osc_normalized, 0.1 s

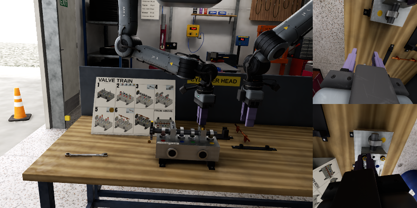R 181 80 154, 1 0 -100, 97 24 0, 12. L 276 231 200, 0 0 -100, -100 0 0, 46. Base. Camera 1118 -81 495, -96 -3 -28, -5 100 4

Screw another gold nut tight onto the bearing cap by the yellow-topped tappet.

[0.000, 0.006, 0.000, 0.001, 0.012, -0.311, 1.00, 0.000, 0.000, 0.000, 0.000, 0.000, 0.000, 0.02, 0.000, 0.000, 0.000]
